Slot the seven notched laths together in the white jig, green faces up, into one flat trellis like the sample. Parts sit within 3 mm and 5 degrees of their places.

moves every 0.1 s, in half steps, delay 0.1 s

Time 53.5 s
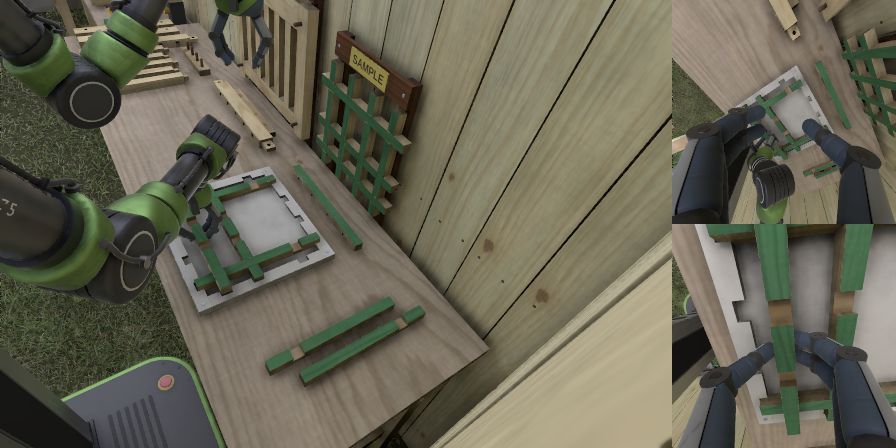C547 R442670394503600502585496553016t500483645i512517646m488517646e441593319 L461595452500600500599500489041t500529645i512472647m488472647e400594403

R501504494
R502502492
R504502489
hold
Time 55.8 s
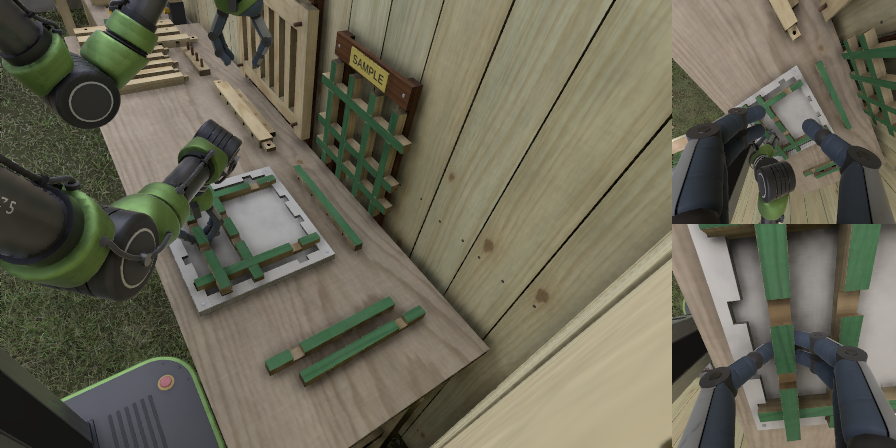C547 R442672394503600502585497553016t500483645i512516646m488516645e442593320 L461595452500600500599500489041t500529645i512472647m488472647e400594403

R503502499
R504502500
hold
R501500498
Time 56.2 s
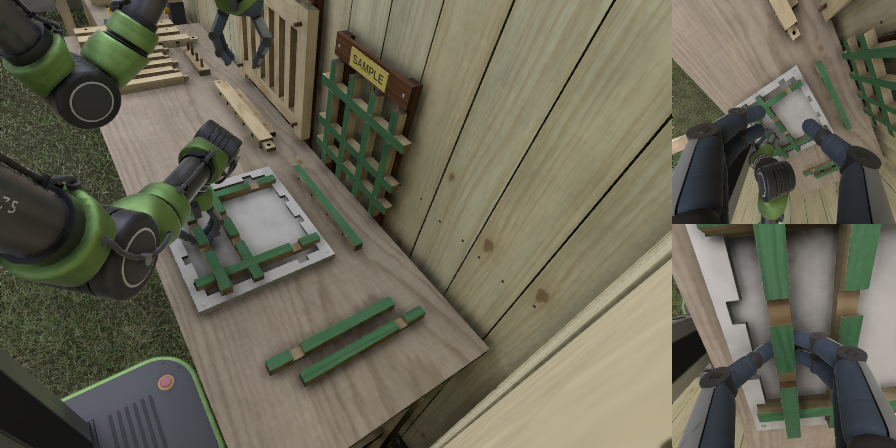C547 R442672394503600502585497553016t500483645i512516646m488516646e442593320 L461595452500600500599500489041t500529645i512472647m488472647e400594403

R498500496503500499500
R494502494
R494502494
R496502495
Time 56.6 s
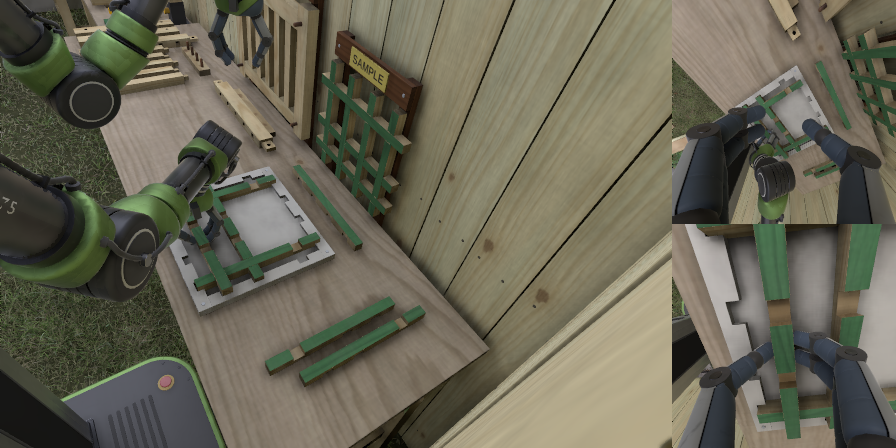C547 R442672394503600502585496553016t500483645i512516646m488516646e441593320 L461595452500600500599500489041t500529645i512472647m488472647e400594403

R499502497
hold
hold
hold
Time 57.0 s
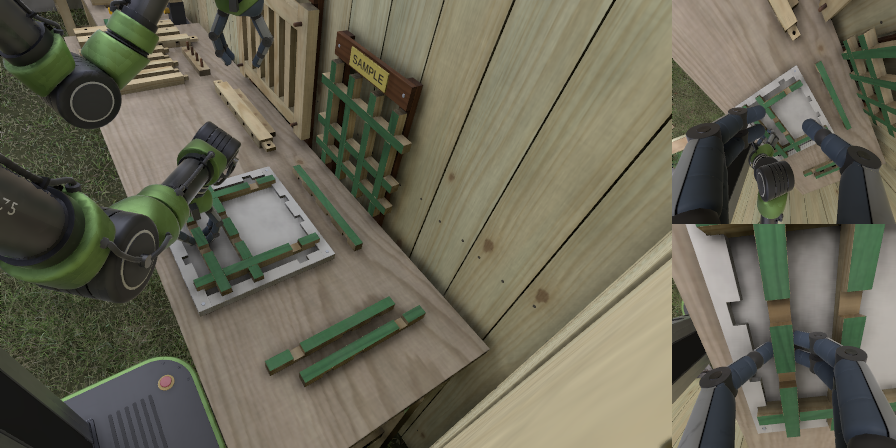C547 R442673394503600503585496553016t500483645i512516646m488516646e441593319 L461595452500600500599500489041t500529645i512472647m488472647e400594403

hold
R499500497
hold
R499504497
R499504497
R502502497
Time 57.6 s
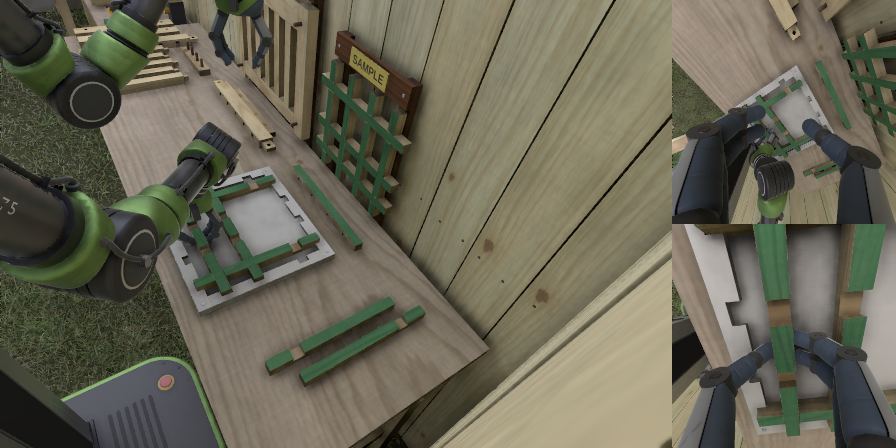C547 R442673394503600503585496553016t500483645i512516646m488516646e441593319 L461595452500600500599500489041t500529645i512472647m488472647e400594403

R505500496
hold
hold
hold
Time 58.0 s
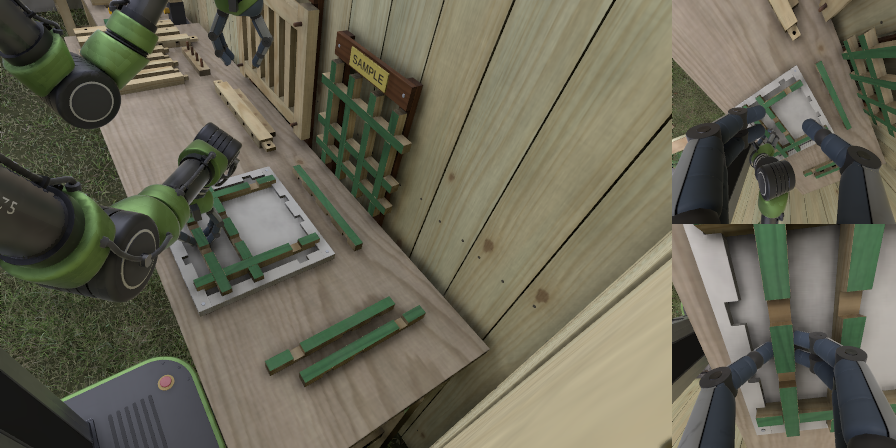C547 R442673394503600503585496553016t500483645i512516646m488516646e441593320 L461595452500600500599500489041t500529645i512472647m488472647e400594403

hold
R502498497t500510496i500492497m500492497
Rt500501500i500499500m500499500
R502496497t500499500i500501500m500501500
Rt500498500i500503500m500503500
R500496496t500497500i500504500m500504500
R500494496t500492499i500508500m500508500
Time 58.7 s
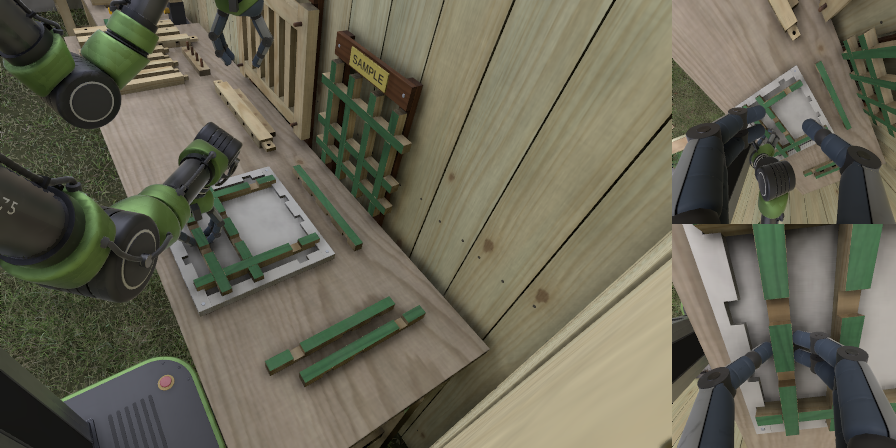C547 R442673394503600503585496553021t500480646i512517646m488518646e442593319 L461595452500600500599500489041t500529645i512472647m488472647e400594403

R499486497t500490499i500509500m500509500
R502476497500502500500t500493500m500507501
R516460488500508500500i500505500
R535450476500516500500m500502501
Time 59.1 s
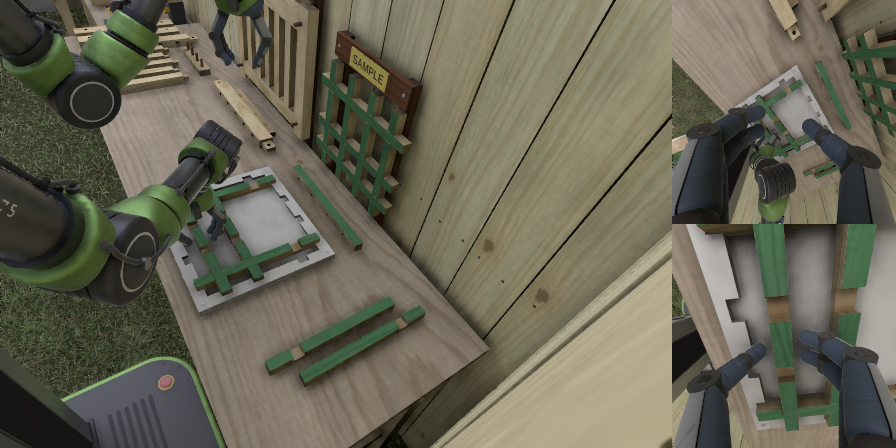C547 R443670394503600503585496552039t500471645i512527646m488527646e442594318 L461595452500600500599500489041t500529645i512472647m488472647e400594403

R568452459500532500500
R595464444499546502500m500501500
R618480432499556502500
R629492425499560502500
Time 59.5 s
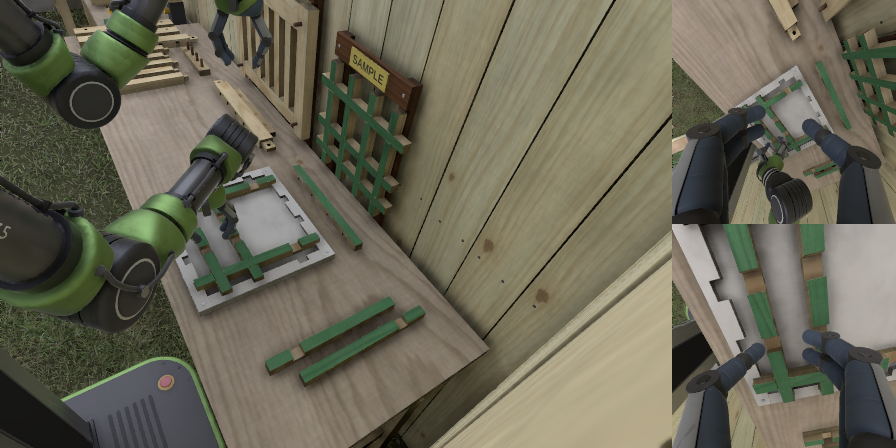C547 R452663388503600502592496538041t500470645i512528646m488528647e443596311 L461595452500600500599500489041t500529645i512472647m488472647e400594403

R633498423499564502500
R634500421500564500500
R634498421500564500500
R634500421498564499500
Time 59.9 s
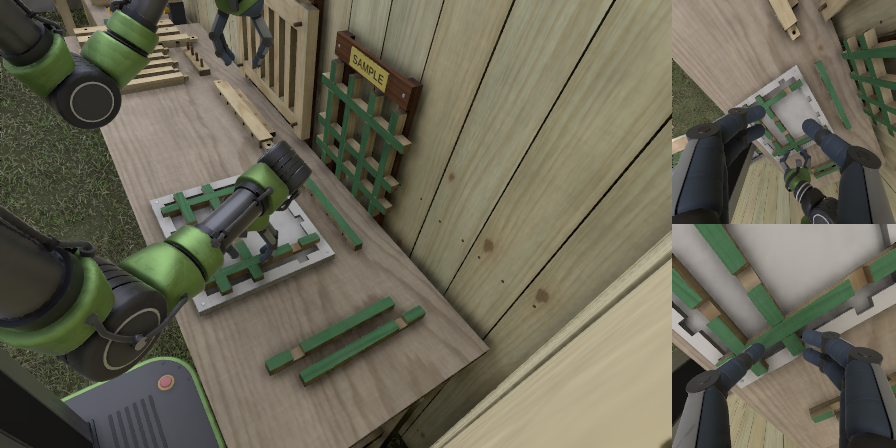C547 R478662374502600501600498497041t500470645i512528646m488528647e448599300 L461595452500600500599500489041t500529645i512472647m488472647e400594403

R636498422498564499500
R636500422500564500500
R636500422500564500500
R636498422500564500500
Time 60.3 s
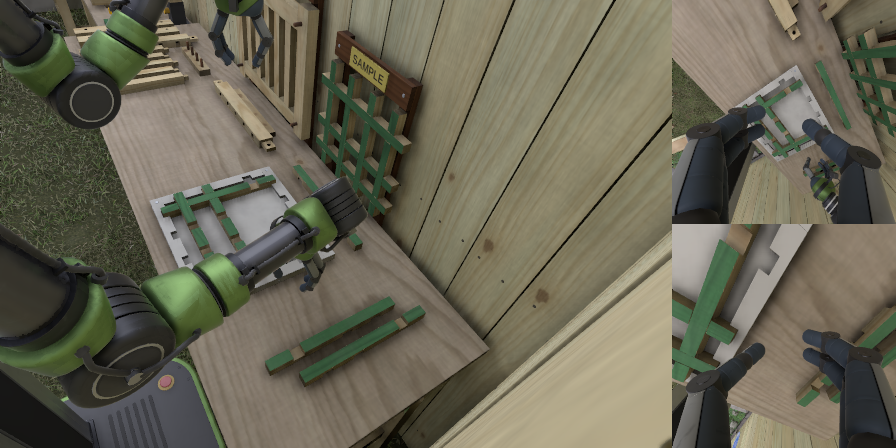C547 R498662362501600500593499464041t500470645i512528646m488528647e451599297 L461595452500600500599500489041t500529645i512472647m488472647e400594403

R636498422500564500500
R630502423500564500500
R619512431500558500500
R601522441500550500500
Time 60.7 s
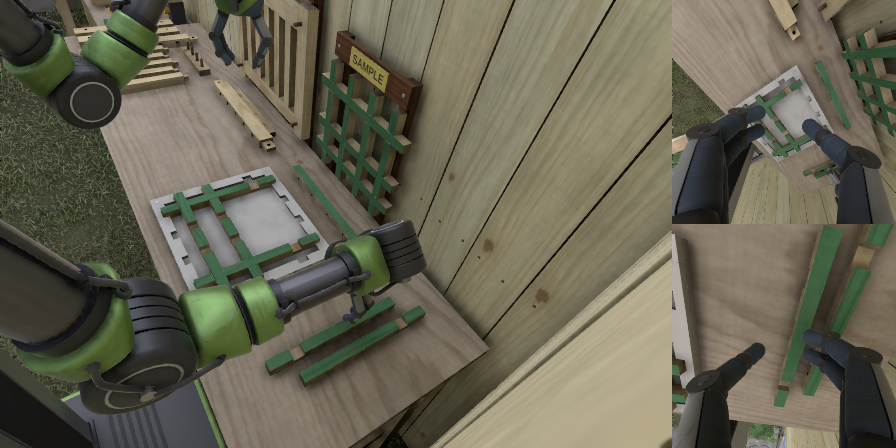C547 R522663349500600500573500432041t500470645i512528646m488528647e459597295 L461595452500600500599500489041t500529645i512472647m488472647e400594403

R571526458501534498500
R543524474499520497500
R517516487499510497500
R506506494
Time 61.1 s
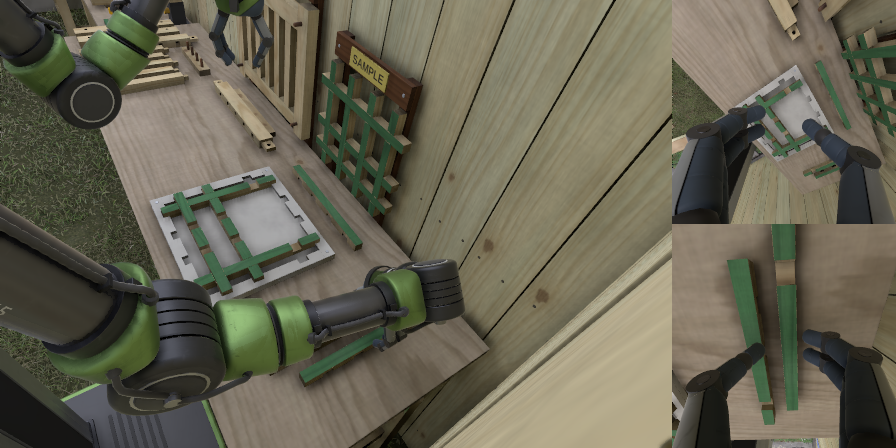C547 R536667341499600500555501416041t500470645i512528646m488528647e467595294 L461595452500600500599500489041t500529645i512472647m488472647e400594403

hold
R498500499
hold
hold
R497514501t500508500i500492500m500491500
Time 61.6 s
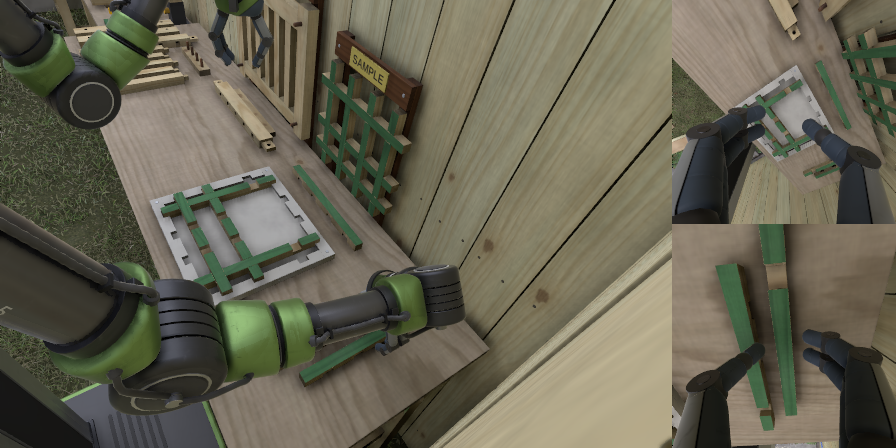C547 R537668340500600500553500415041t500470645i512528646m488528647e467595294 L461595452500600500599500489041t500529645i512472647m488472647e400594403

R497530501t500512500i500489500m500488500
R497538501t500512500i500489500m500487500
R500536500t500502499i500499500m500497499
R498524499t500509497i500493498m500493497
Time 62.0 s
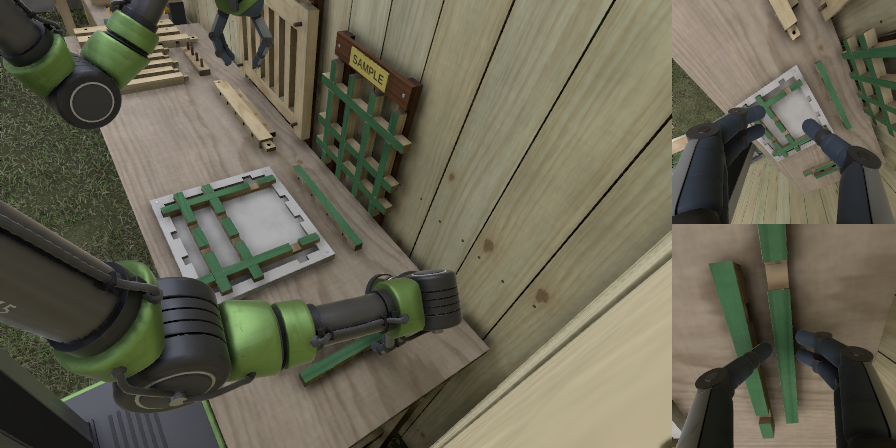C547 R537672340500600500553500415022t500480646i512520646m488518647e468594294 L461595452500600500599500489041t500529645i512472647m488472647e400594403

Rt500501500i500498500m500499500
Rt500509497i500494498m500492498
R498502499t500515494i500489496m500486496
Rt500521491i500485494m500482493
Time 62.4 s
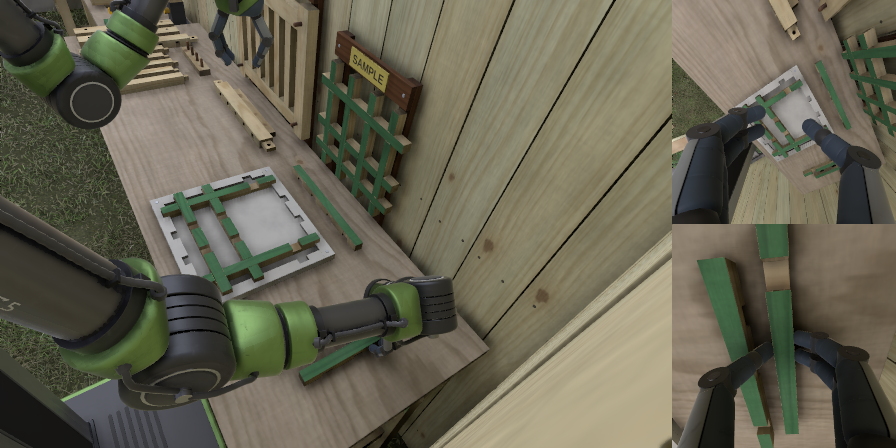C547 R537675340500600500553500415018t500482645i512517646m488517646e469594295 L461595452500600500599500489041t500529645i512472647m488472647e400594403

R498498499
R498492499t500519492
R498480499
R494460503
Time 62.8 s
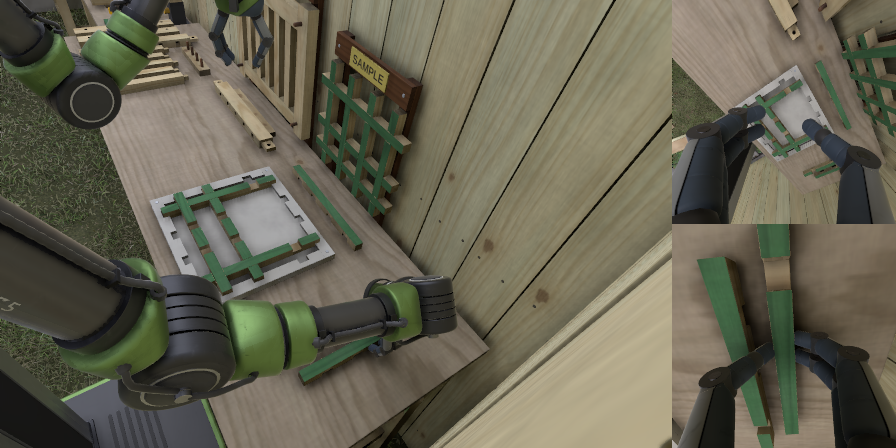C547 R537675340500600500553500415016t500483644i512517645m488517646e469594295 L461595452500600500599500489041t500529645i512472647m488472647e400594403

R484442512
R464438530
R443446550499500502500
R418464570
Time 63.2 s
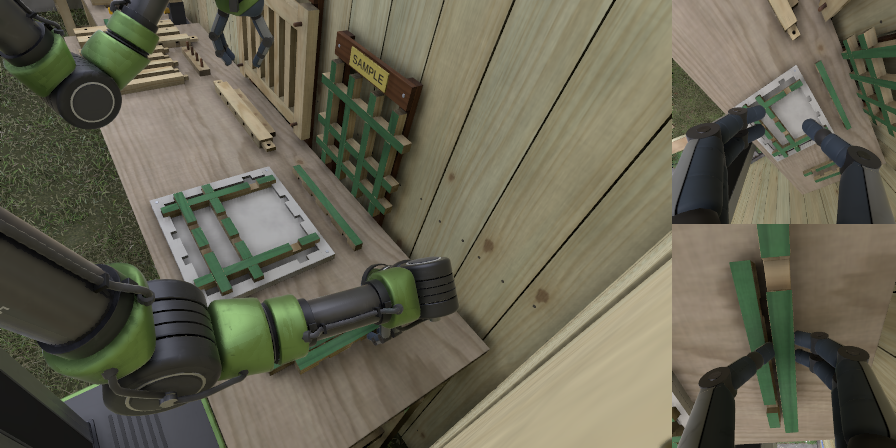C547 R533666343500600500553500415016t500483644i512517645m488517646e465596294 L461595452500600500599500489041t500529645i512472647m488472647e400594403

R401480586497500501500
R389492595497500501500
R386496600497500501500
R384498599498500503500
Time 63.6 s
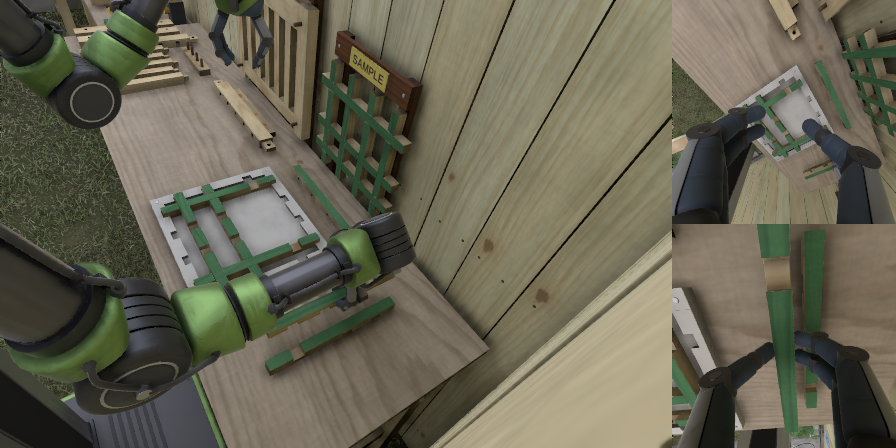C547 R514662361500600498553498415016t500483644i512517645m488517646e454598296 L461595452500600500599500489041t500529645i512472647m488472647e400594403

R384498599
R385498597499500502500
R387498598499500502500
R386498600499500502500
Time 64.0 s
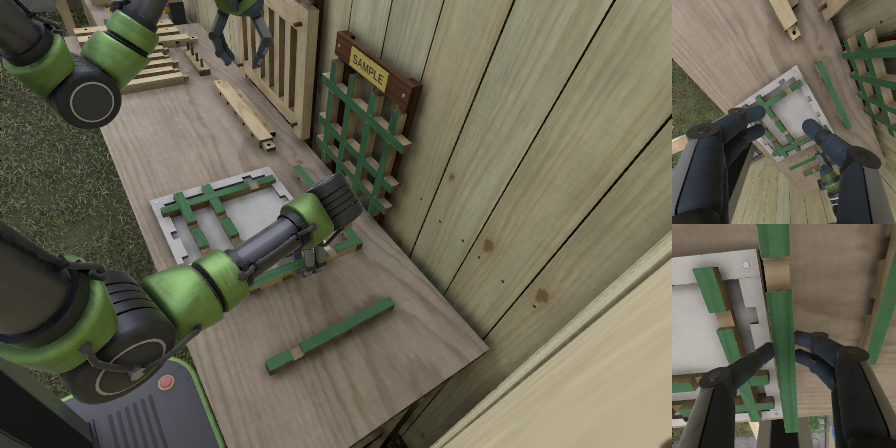C547 R497662376499600496553497415016t500483644i512517645m488517646e451599298 L461595452500600500599500489041t500529645i512472647m488472647e400594403

R387498598499500502500
R393498593499500502500
R403500582499500502500
R426504563
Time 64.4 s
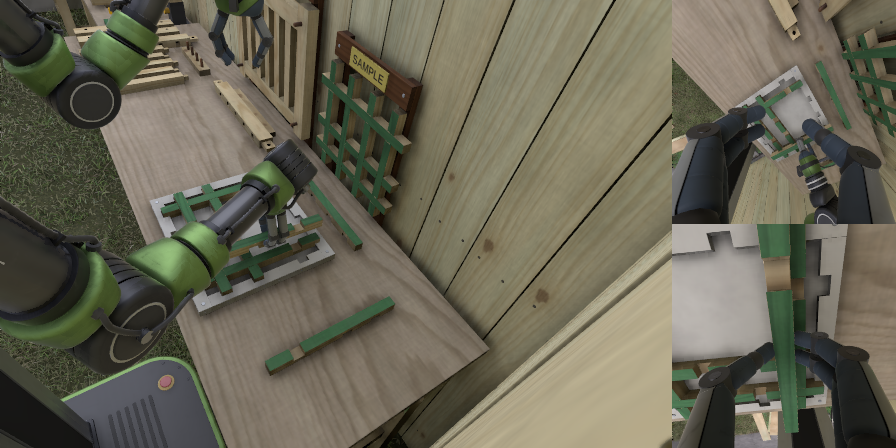C547 R478662393498600494553496416016t500483644i512517645m488517646e448598304 L461595452500600500599500489041t500529645i512472647m488472647e400594403

R450510542
R475512520
R490512506
R498510499
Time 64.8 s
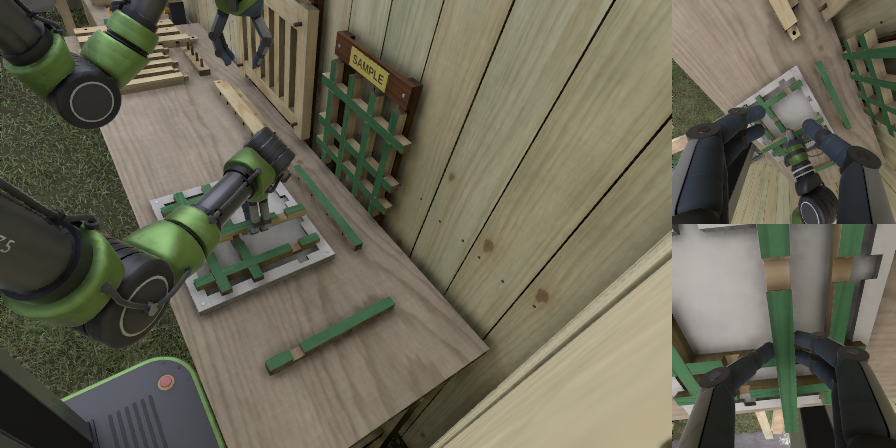C547 R470664400498600494553496416016t500483644i512517645m488517646e447596310 L461595452500600500599500489041t500529645i512472647m488472647e400594403

R499508497
R499506497
hold
hold
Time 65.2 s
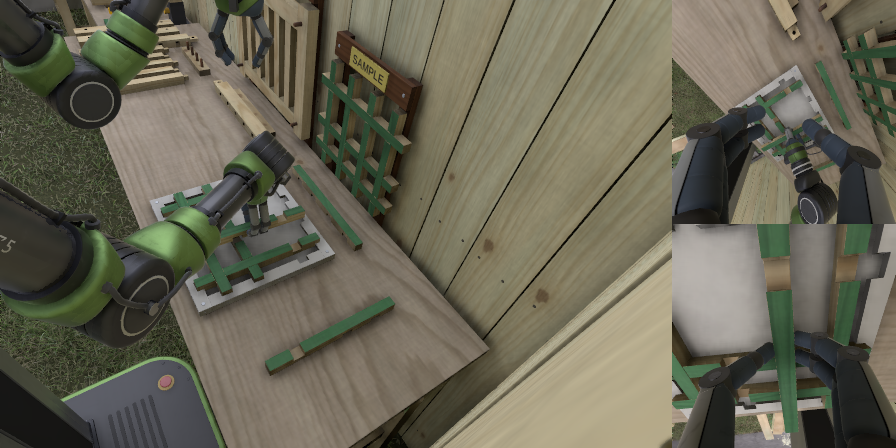C547 R470666400498600494553496416016t500483644i512517645m488517646e447596310 L461595452500600500599500489041t500529645i512472647m488472647e400594403

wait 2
R500500500499498502500
R500502500
R500506500499498502500
R499510497
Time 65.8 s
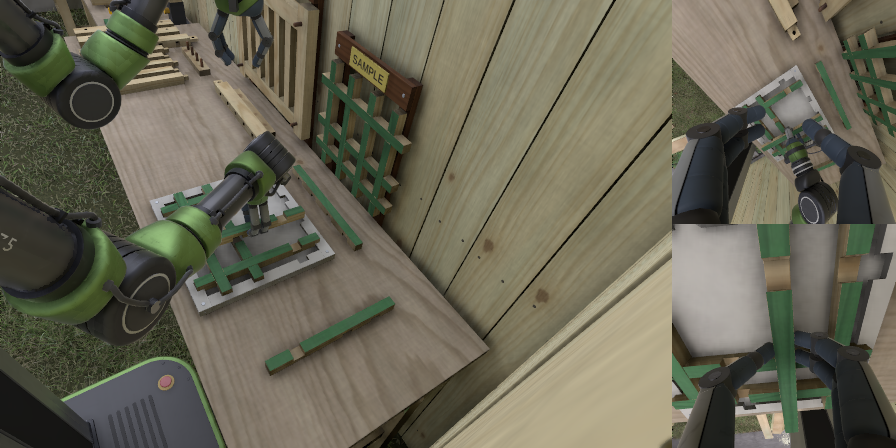C547 R470666401497600494554496416016t500483644i512517645m488517646e448596311 L461595452500600500599500489041t500529645i512472647m488472647e400594403

R499512497
R499512497
R499512497
R499512497
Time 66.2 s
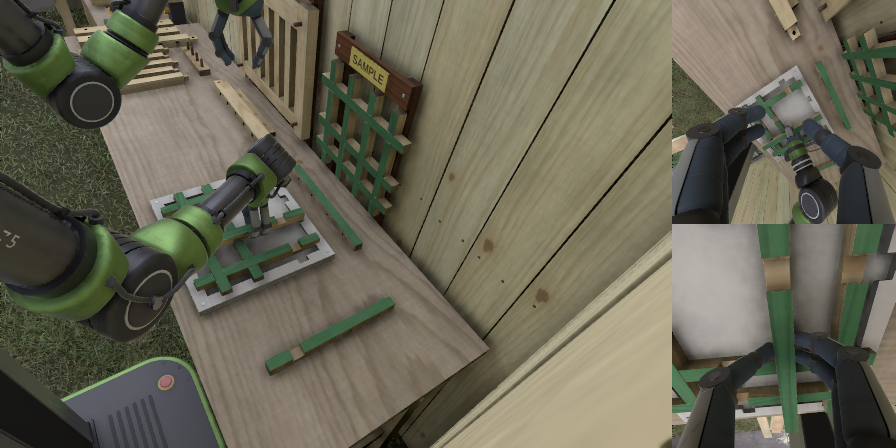C547 R470668401497600494554496416016t500483644i512517645m488517646e448596311 L461595452500600500599500489041t500529645i512472647m488472647e400594403

R501508498
R503504499
R503504499
R501504498t500518493i500485494
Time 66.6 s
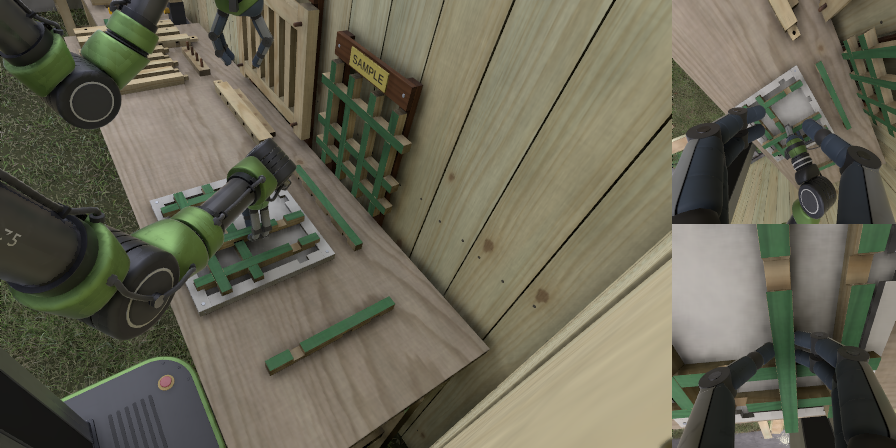C547 R470670401497600494554496416016t500483644i512517645m488517646e448595312 L461595452500600500599500489041t500529645i512472647m488472647e400594403

R498504496500500500500
R494504494
R496504495
R499504497
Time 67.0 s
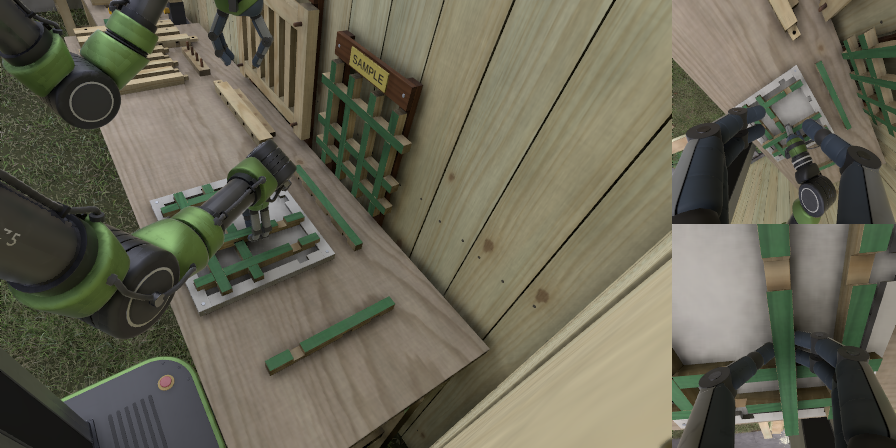C547 R470671401497600494554496416016t500484644i512517645m488517646e448595312 L461595452500600500599500489041t500529645i512472647m488472647e400594403

R503504499
R503506499501500498500
R501506498
R498506496
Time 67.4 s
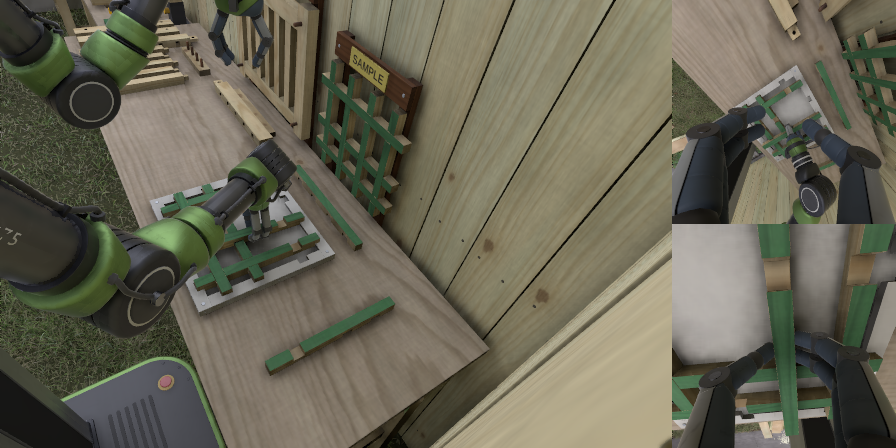C547 R470671401497600494554496416016t500484644i512517645m488517646e448595312 L461595452500600500599500489041t500529645i512472647m488472647e400594403

R494506494
R492506493
R497508494503500499500
R499508495
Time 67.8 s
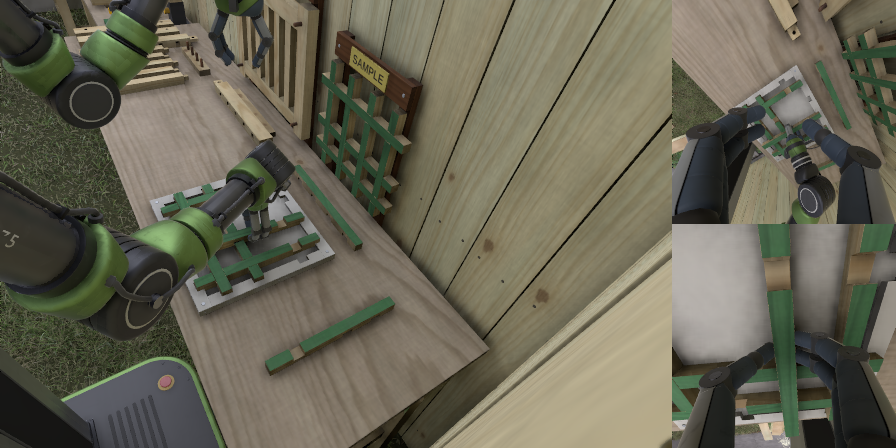C547 R470671401497600494554497416016t500484644i512517645m488517646e448595311 L461595452500600500599500489041t500529645i512472647m488472647e400594403

R500510496504500498500
R502512497504500498500
R502514497
R501514494501500498500
